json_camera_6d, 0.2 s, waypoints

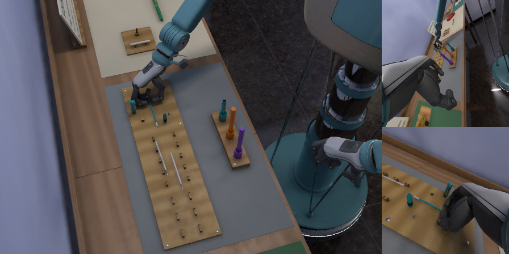R -125 -68 1383, 10 83 55, -96 22 -17, 6, tips 17 32 106, 18 61 107, 6 44 74. L 320 96 1022, 0 58 82, 78 51 -35, 29, tips 16 -17 107, 16 -77 108, 6 -44 75. Base. Camera 1097, 0 -57 -82
{"right": {"position": [-0.125, -0.068, 1.383], "rotation": [0.263, 0.508, -0.820, -0.960, 0.222, -0.170], "gripper": 0.006, "thumb": [0.017, 0.032, 0.106], "index": [0.018, 0.061, 0.107], "middle": [0.006, 0.044, 0.074]}, "left": {"position": [0.320, 0.096, 1.022], "rotation": [0.621, -0.640, 0.454, 0.784, 0.510, -0.354], "gripper": 0.029, "thumb": [0.016, -0.017, 0.107], "index": [0.016, -0.077, 0.108], "middle": [0.006, -0.044, 0.075]}, "base": [0.000, 0.000, 0.000]}

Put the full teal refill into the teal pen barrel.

{"right": {"position": [-0.125, -0.065, 1.390], "rotation": [0.265, 0.515, -0.815, -0.958, 0.234, -0.164], "gripper": 0.005, "thumb": [0.017, 0.033, 0.106], "index": [0.018, 0.063, 0.108], "middle": [0.006, 0.044, 0.074]}, "left": {"position": [0.320, 0.096, 1.022], "rotation": [0.621, -0.640, 0.454, 0.784, 0.510, -0.354], "gripper": 0.029, "thumb": [0.015, -0.016, 0.107], "index": [0.016, -0.077, 0.108], "middle": [0.006, -0.044, 0.074]}, "base": [0.000, 0.000, 0.000]}
